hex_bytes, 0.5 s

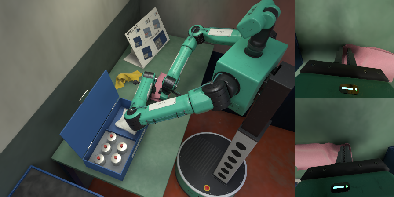R 95 1266 989, -15 98 12, -37 6 -93, 2. L 3 1272 1021, 2 100 5, 37 -5 93, 14. Base. Camera 2135, -1 78 62, 100 1 0

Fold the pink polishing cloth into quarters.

8027FF7FB800800800FF580184B8017CE7F77FDF2A800800800
